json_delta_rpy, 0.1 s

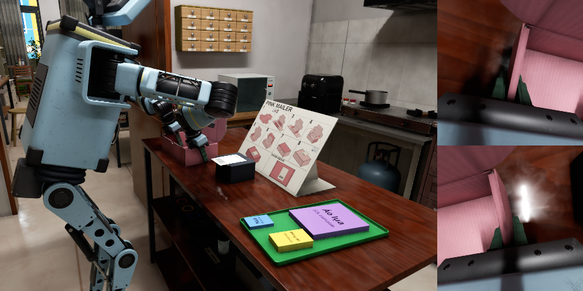R 436 -157 23, 39 0 -92, -5 -100 -2, 13. L 446 81 26, 39 -2 -92, -5 -100 0, 16. Base. Camera -235 -1184 481, 56 77 -31, 81 -58 2

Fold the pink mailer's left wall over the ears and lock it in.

{"right": {"grip": 0.24}, "left": {"position": {"x": 0.5, "y": 0.4, "z": 0.7}, "grip": 0.24}}
